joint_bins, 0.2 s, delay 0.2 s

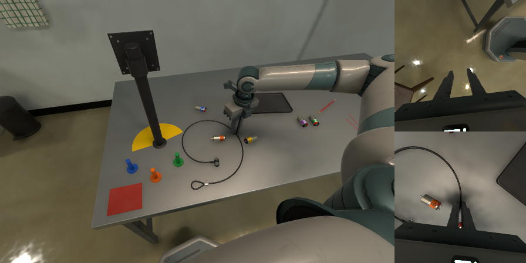R joints 83 66 -99 117 80 -78 46, 499 -380 12, 0 0 -100, 10 -100 0, 7. L joints 38 111 -47 127 99 -74 -15, 325 558 147, 0 0 -100, -59 -80 0, 42. Torso joints 663. Base. Head -24 50. Camera 123 -30 584, 59 -26 -76, -40 -91 0

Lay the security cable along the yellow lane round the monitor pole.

128 128 128 129 128 127 128 16 128 128 128 128 128 128 128 84 128 128 128 128 128 128
